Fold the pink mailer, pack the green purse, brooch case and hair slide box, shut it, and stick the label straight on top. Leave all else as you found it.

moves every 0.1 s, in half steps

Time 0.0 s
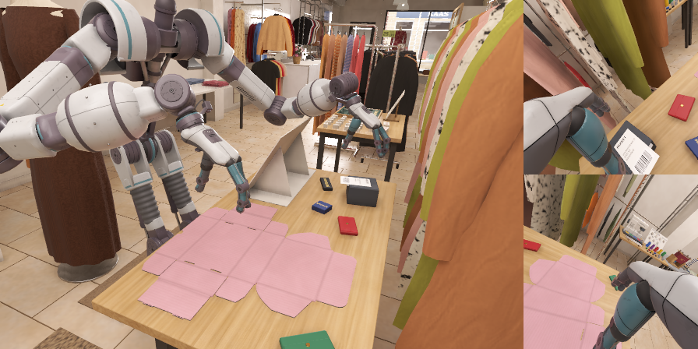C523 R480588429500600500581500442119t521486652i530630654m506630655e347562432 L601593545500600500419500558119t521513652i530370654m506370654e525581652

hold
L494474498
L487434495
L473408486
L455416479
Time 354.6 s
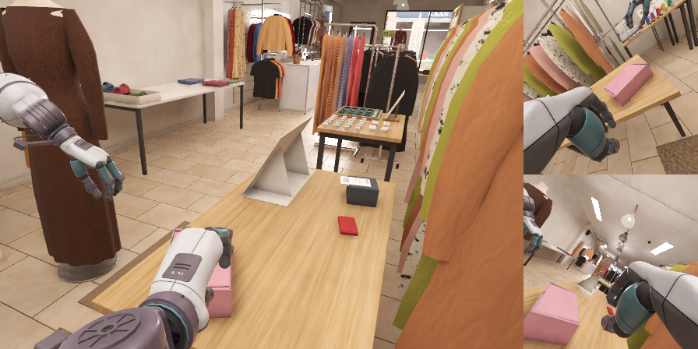C523 R484586354516575565518433572031t521532653i530584654m506584654e377565243 L391607464516598507403514520023t522463653i530420655m505421655e263533527

B503502500
B509506500
B516512501
R502504505500500500500 B524517501
B530522502
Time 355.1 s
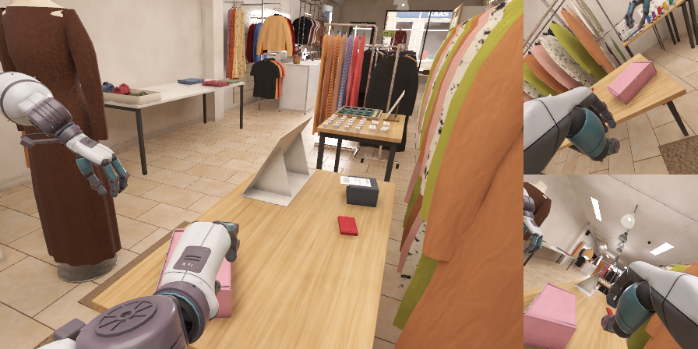C523 R486586358516574565518433572031t521532653i530584654m506584654e381566249 L393606467516598507403515520023t522463653i530420655m505421655e266533533

B537526502
B542531502
B546534502
B549536502
B553538503
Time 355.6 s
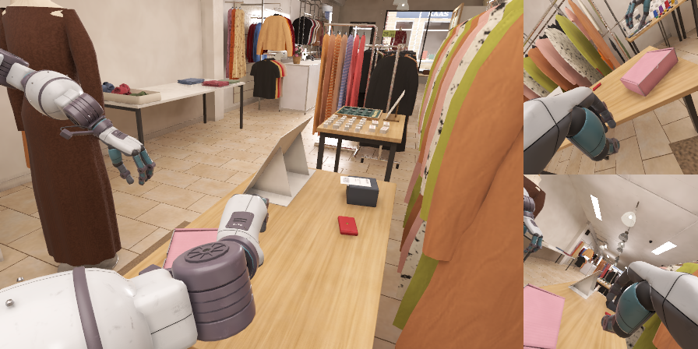C523 R500586384516574565517433572031t521532653i530584654m506584654e394566273 L407606493516598507403514519023t522463653i530420655m505421655e278533556

B555539503
B555540503
B555540503
B554539503
B552537502
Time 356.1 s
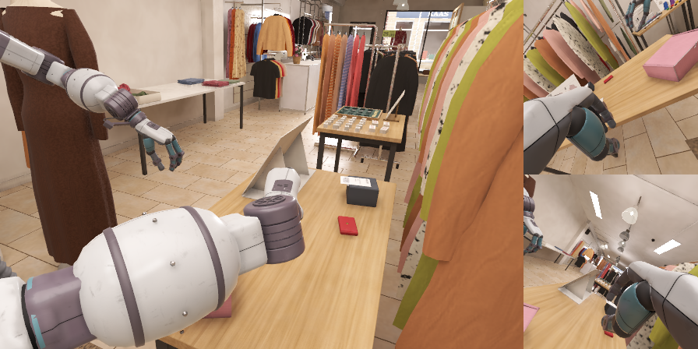C523 R518586416515574565517433573031t521532653i530584654m506584654e413566304 L423607524516598507403514518023t522463653i530420655m505421655e293533585

B548535502
L499500497502500501500 B544533502
B540529502
B534525502
L499498497 B528520502
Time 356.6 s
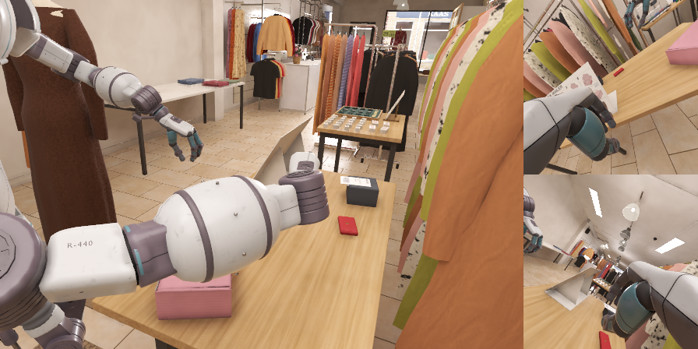C523 R531586441514575565516433573031t521532653i530584654m506584654e426566328 L435607549515599507403514517023t522463653i530420655m505421655e305533609

B521515501
B514510500
B507505500
hold
hold
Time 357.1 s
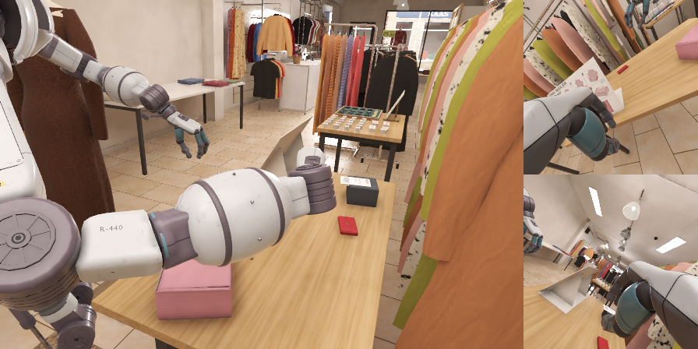C523 R535586449514574565516433573031t521532653i530584654m506584654e431566335 L439607556515599507402514517023t522463653i530420655m505421655e309533616

B501501500
B503502500
B504503500
B505503500
B505504500
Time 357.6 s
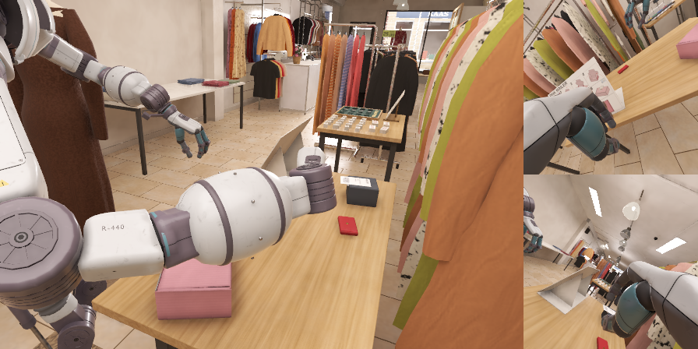C523 R535586450514574565516433573031t521532653i530584654m506584654e431566336 L439607557515599508402514517023t522463653i530420655m505421655e310533617

B506504501
B506504501
B507505500
B507506500
B508506500
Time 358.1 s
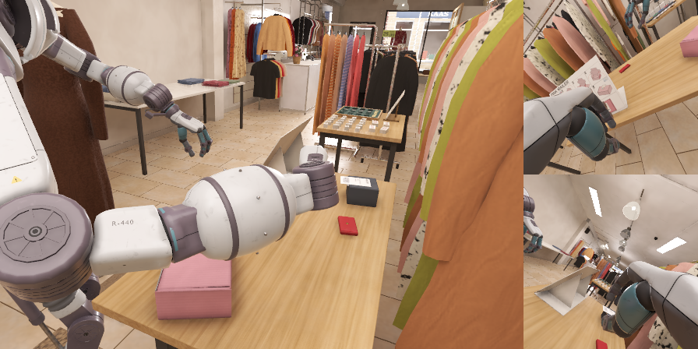C523 R537586453514574565516433573031t521532653i530584654m506584654e433566340 L441607560515598508402514517023t522463653i530420655m505421655e311533620

B508506501
B509506500
B509506501
B509506500
B509507501
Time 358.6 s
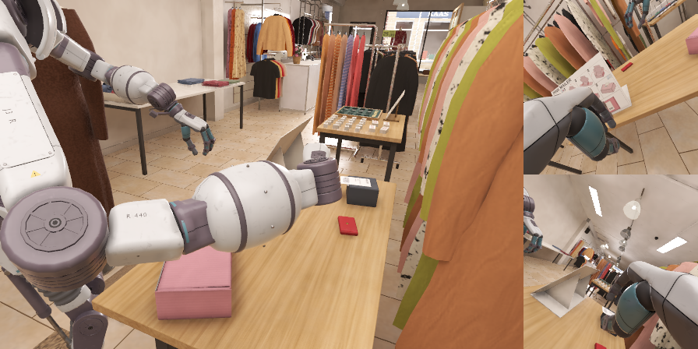C523 R540586459514574565516433573031t521532653i530584654m506584654e436566345 L444607565515598508402514517023t522463653i530420655m505421655e314533625

B510507500
B510507501
B509507500
B509507501
B509506500
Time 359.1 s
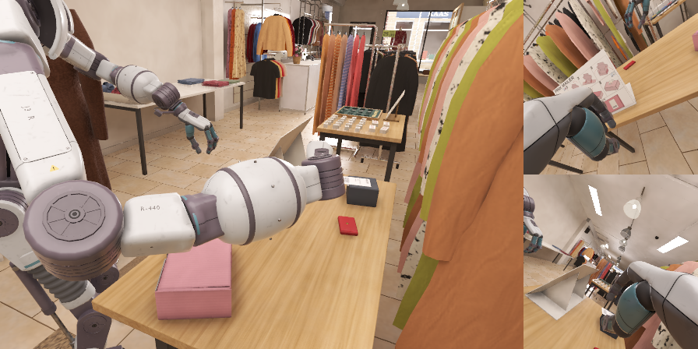C523 R543586464514574565516433573031t521532653i530584654m506584654e439566350 L446607571515599508402514517023t522463653i530420655m505421655e316533630

B509506501
B508506500
B508506500
B508505500
B507505501
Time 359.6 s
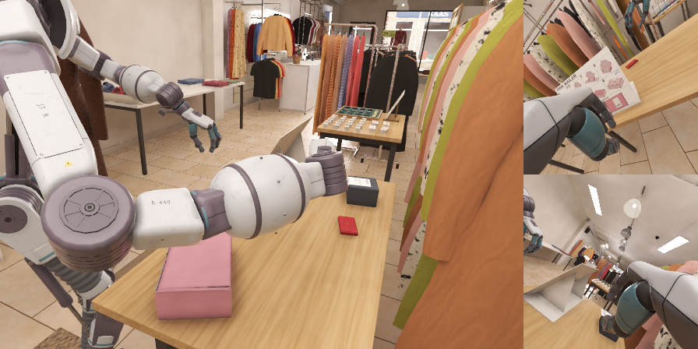C523 R545586469514574565515433573031t521532653i530584654m506584654e442566355 L448607575515598508402514517023t522463653i530420655m505421655e319533635

B506505501
R500500500 B506505500
B505504500
B504503500
B504502500
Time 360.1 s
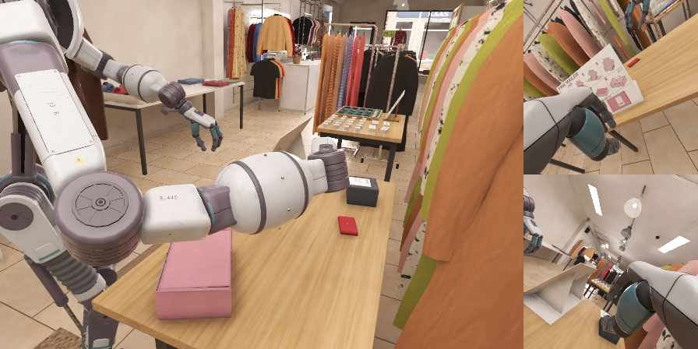C523 R547586473514574565515433573031t521532653i530584654m506584654e443566358 L450607579515599508402514516023t522463653i530420655m505421655e320533638

B503502500
hold
B501501500
hold
hold
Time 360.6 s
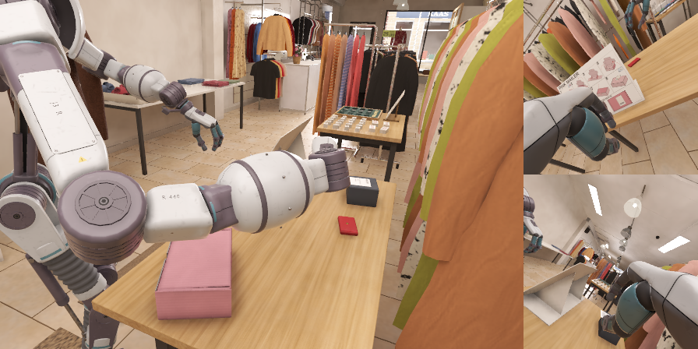C523 R547586473514574565515433573031t521532653i530584654m506584654e444566359 L450607580515598508402514516023t522463653i530420655m505421655e321533639

hold
hold
hold
hold
hold
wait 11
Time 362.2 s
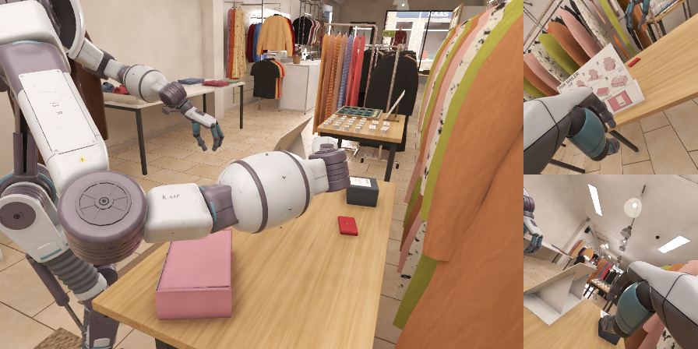C523 R547586473514574565515433573031t521532653i530584654m506584654e444566359 L451607580515598508402514516023t522463653i530420655m505421655e321533639

L521476487500502500500
L539452475500504500500
L554436466502506501500
L552438466502506501500
L552436466500506500500
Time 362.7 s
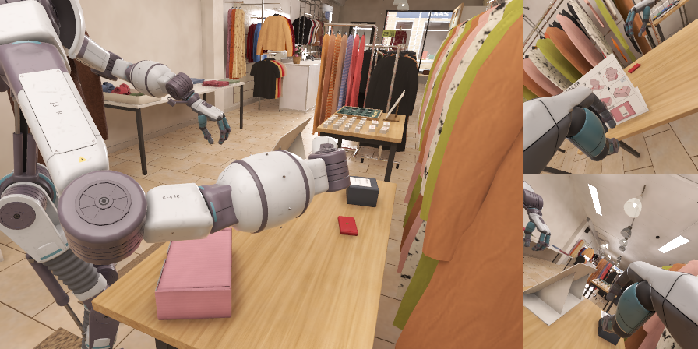C523 R547586473514574565515433573031t521532653i530584654m506584654e444566359 L460596574515598508403514520023t522463653i530420655m505421655e331534639

L551436467500506500500
L550436469500506500500
L547442470502506501500e566492498
L532462481
L514484493500502500500
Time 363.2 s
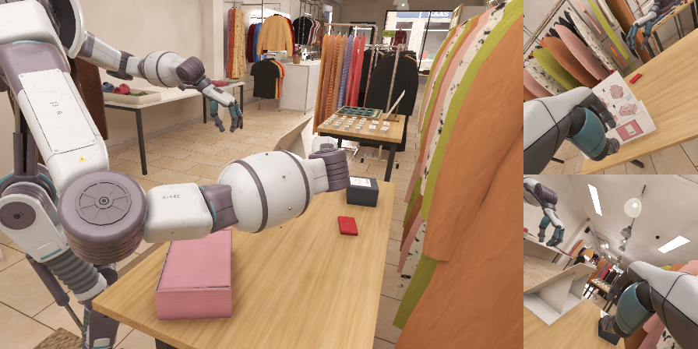C523 R547586473514574565515433573031t521532653i530584654m506584654e444565359 L471581567516598508404513525023t522463653i530420655m505421655e346534638

hold
hold
hold
hold
hold
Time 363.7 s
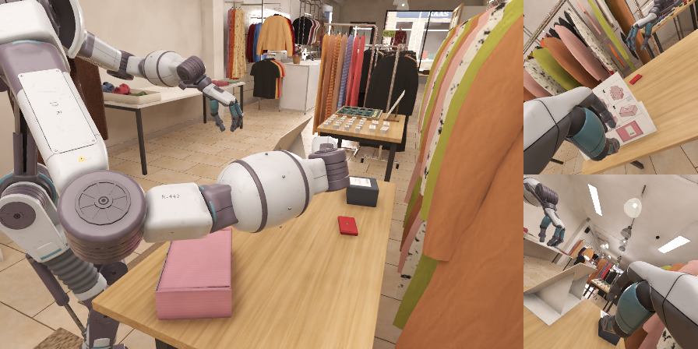C523 R547586473514574565515433573031t521532653i530584654m506584654e444566359 L471581567516599507404513525023t522463653i530420655m505421655e346534639

L503502499
hold
hold
hold
B501500500
B505504500
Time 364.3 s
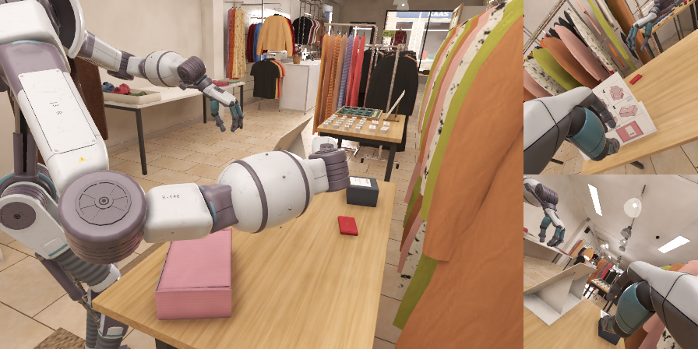C523 R547586473514574565515433573031t521532653i530584654m506584654e444566359 L471582567516598507404513525023t522463653i530420655m505421655e346534638

B514512500
B524520500
B533527500
B539532500
B542534500
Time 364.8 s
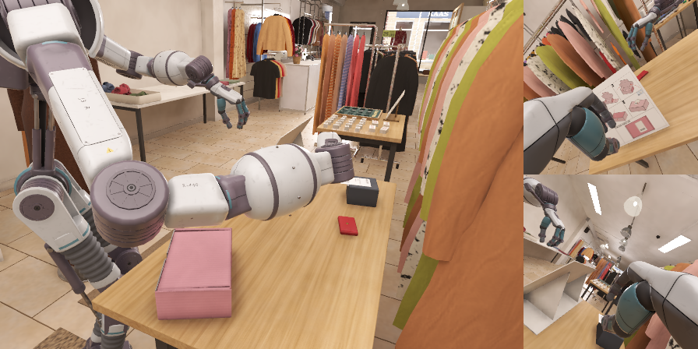C523 R554586488514574566515433573031t521532653i530584654m506584654e451566374 L478582581516598508404513525023t522463653i530420655m505421655e353534653

B540533500
B535529500
B528524500
B519516500
B509507500
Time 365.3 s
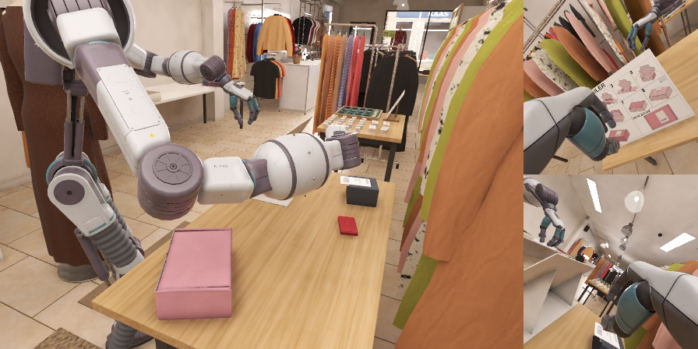C523 R563586508514575565515433573031t521532653i530584654m506584654e460566393 L487582602515599507404513525023t522463653i530420655m505421655e362534673

hold
hold
hold
hold
hold
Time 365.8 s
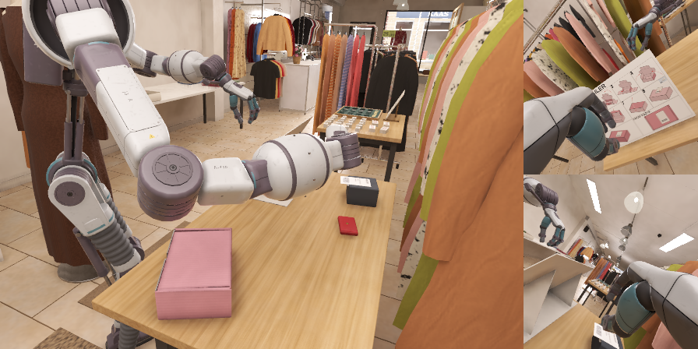C523 R563586507514574566515433573031t521532653i530584654m506584654e460566393 L487581600516598508404513525023t522463653i530420655m505421655e362534673

hold
hold
hold
hold
hold
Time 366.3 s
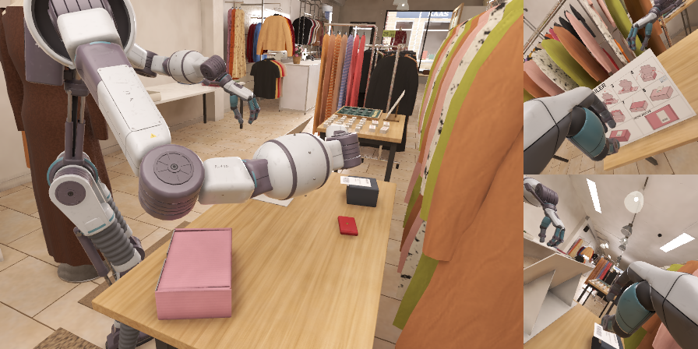C523 R563586508514574566515433573031t521532653i530584654m506584654e460566394 L487582601516598508404513525023t522463653i530420655m505421655e362534673

R528506547
R555512591
R571524619500498500500
R572538618e569522619
R568554612e561520622
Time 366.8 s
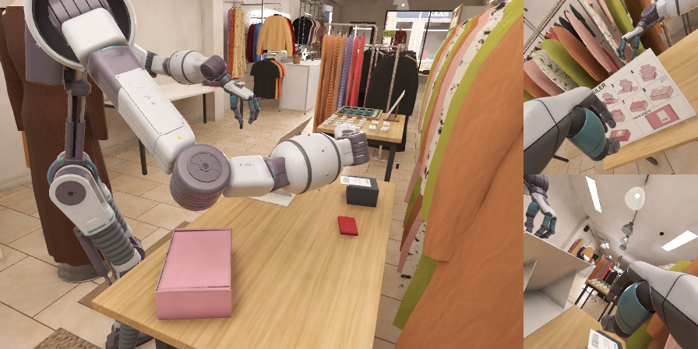C523 R575591528512574566515433573031t521532653i530584654m506584654e472571414 L487582601515599508404513525023t522463653i530420655m505421655e362534673

R558558599e550516617
R536540563
R515516526
hold
hold
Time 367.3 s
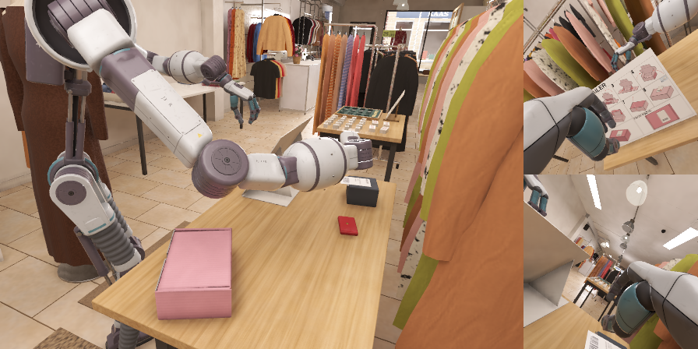C523 R583599541513574566515433573031t521532653i530584654m506584654e479573430 L487582601516599507404513525023t522463653i530420655m505421655e362534673

R500498500500500500500
hold
hold
R500534485510500498500
R496566468519500495500
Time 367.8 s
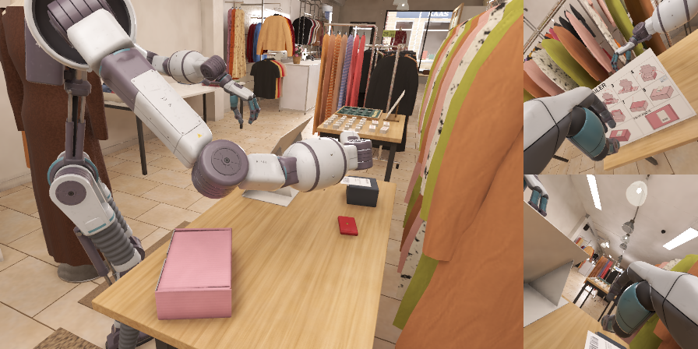C523 R583600541513573567514432572031t521532653i530584654m506584654e478574431 L487582601516598507404513525023t522463653i530420655m505421655e362534673

R493594460526500496500
R496586464527502494500
R497578472522502494500
R496570483517502496500e495516543
R502546505512500498500e510502539
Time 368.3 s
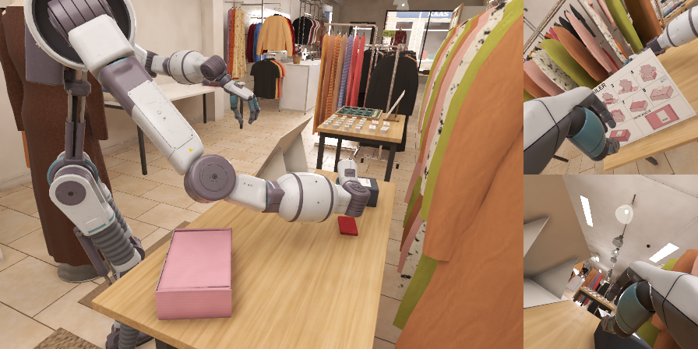C523 R582620533517557580511418556031t521532653i530584654m506584654e471584442 L487582601516599507404513525023t522463653i530420655m505421655e362534673

R508524523e516496535
R508514536
R508510536
R503506523
R501504509
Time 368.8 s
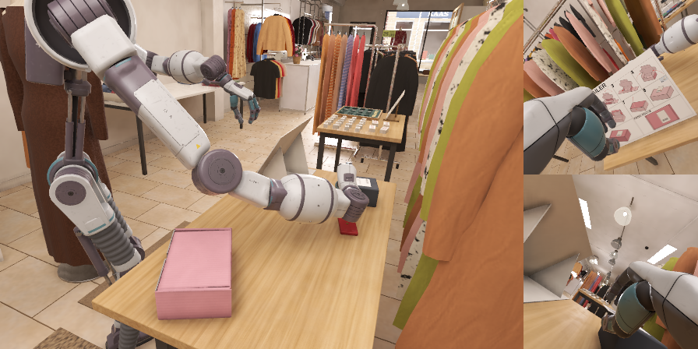C523 R584624540516555582511417554031t521532653i530584654m506584654e474583450 L487582601516598507404513525023t522463653i530420655m505421655e362534673

hold
hold
hold
R500502500t500504500i500497500m500497500
R500504500t500505500i500496500m500496500
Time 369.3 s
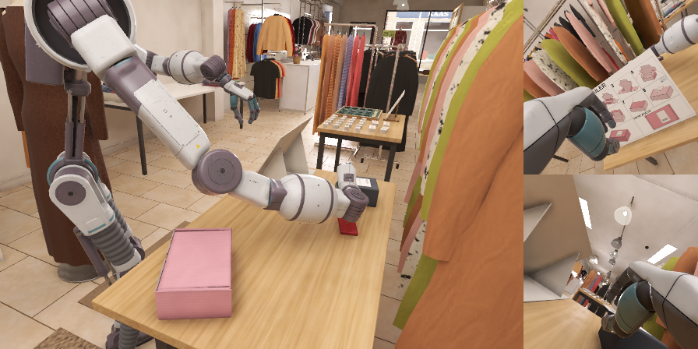C523 R584624540517556581511417555030t521533653i530584654m506583654e474583450 L487582601516598507404513525023t522463653i530420655m505421655e362534673

Ri500496500m500496500
Rt500504500i500496500m500496500
R500500500t500504500i500496500m500496500
Rt500504500i500496500m500496500
Rt500504500i500496500m500496500
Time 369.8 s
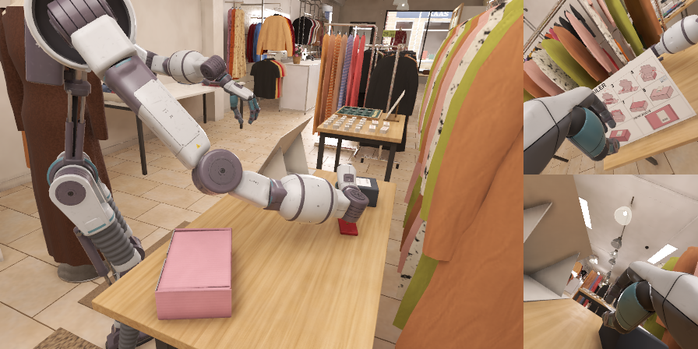C523 R584624540517556581511417555016t522540653i530576654m506576654e474583451 L487582601516598507404513525023t522463653i530420655m505421655e362534673

Rt500504500i500496500m500496500
Rt500504500i500496500m500496500
Rt500504500i500495500m500496500
Rt500504500i500495500m500496500
Rt500504500i500495500m500496500
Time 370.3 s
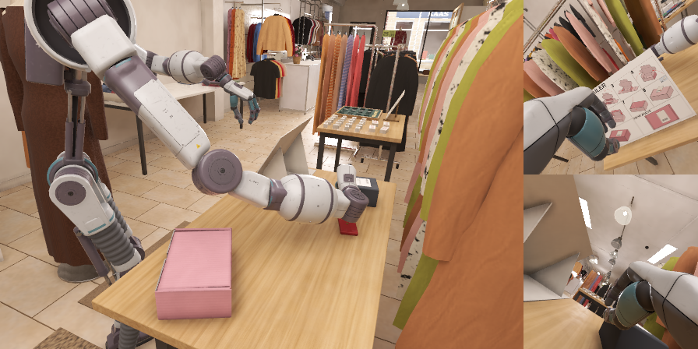C523 R584624540517556581511417555004t522546653i529570655m506570654e474583451 L487582601516598507404513525023t522463653i530420655m505421655e362534673

Rt500504500i500495500m500496500
Rt500505500i500495500m499500500
Rt500502499i500499499m500499499
Rt500504498i500498499
Ri500499499
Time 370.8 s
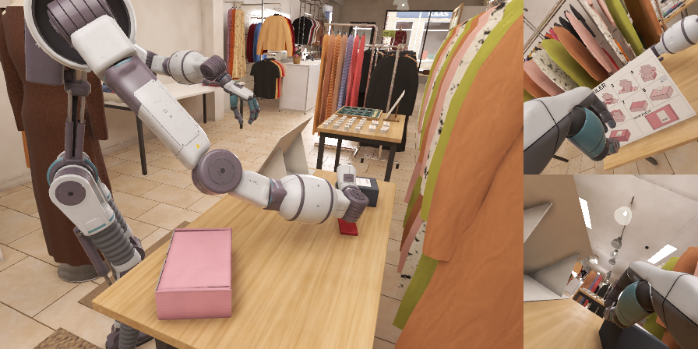C523 R584624540517556581511417555000t522548653i530567655m506570654e474583451 L487582601516598507404513525023t522463653i530420655m505421655e362534673

Rt500502499
R500498500
R500490500
R500478500
R501468498m500498500
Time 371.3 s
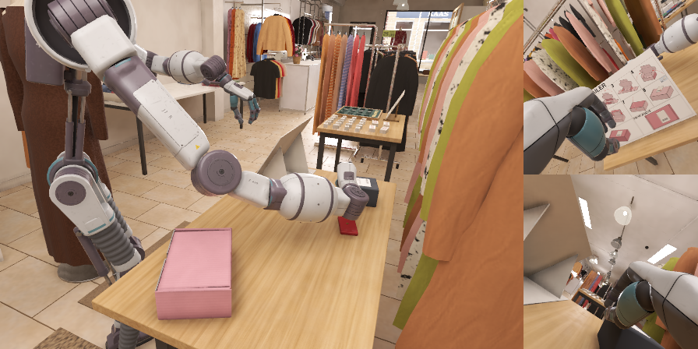C523 R584622540517556581511417555000t521549652i530567654m506569654e474584449 L487582601516599507404513525023t522463653i530420655m505421655e362534673

R501460498t501501500m500499500
R499448497t502501500
R499438497t501502500
R498434495e497492462
R499434493
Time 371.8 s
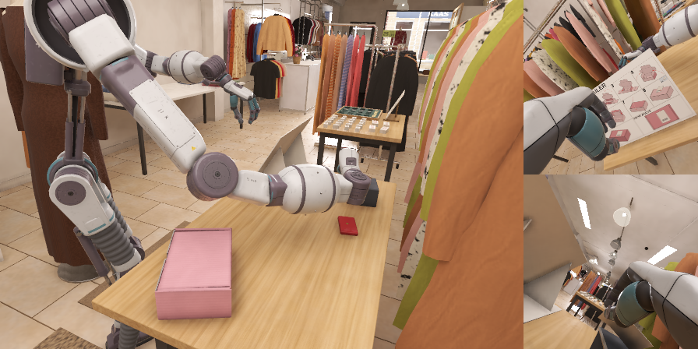C523 R583608539517556581511417555000t521550653i530567654m506568654e472583442 L487582601516598507404513525023t522463653i530420655m505421655e362534673

R498434484i500498499
R494436469
R488440441
R484444421i500499500
R487464438e486488442
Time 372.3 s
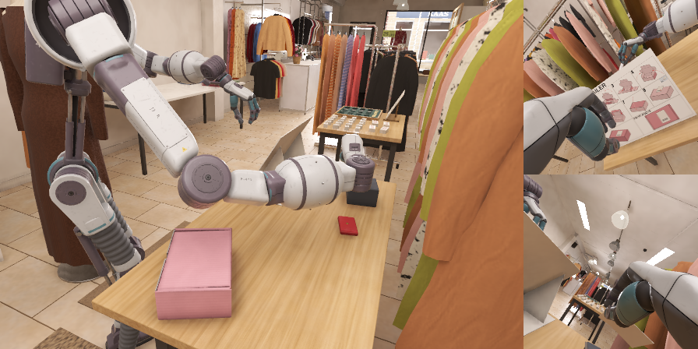C523 R581592527517556581511417555000t521550653i530566654m506568654e470581429 L487582601516599507404513525023t522463653i530420655m505421655e362534673

R494486473e496492474
Rm500499500e502498496
Rt500502499
hold
hold
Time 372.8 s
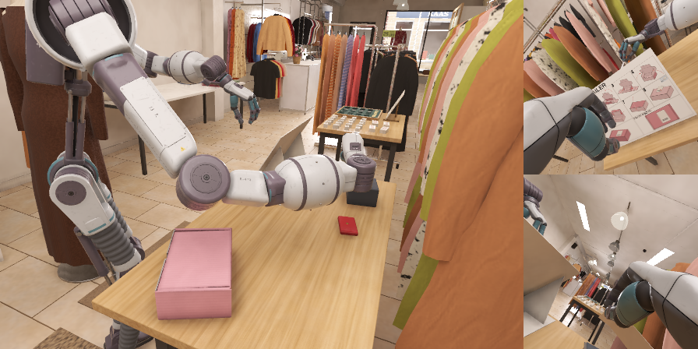C523 R581592526516556581511417555000t521550652i530566654m506567654e469580425 L487582601516599507404513525023t522463653i530420655m505421655e362534673

hold
B497498499
B492494498
B485489496
B478484494
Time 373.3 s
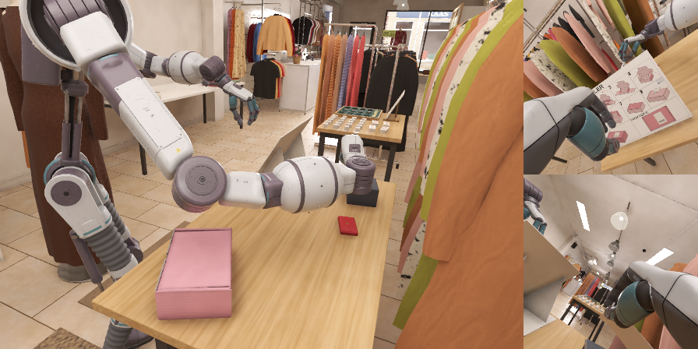C523 R579592521517556581512417555000t521550652i530566654m506567654e467580422 L486582597515599507404513525023t522463653i530420655m505421655e361534670

B472479491
B467475490
B462472489
B458469488
B454466486
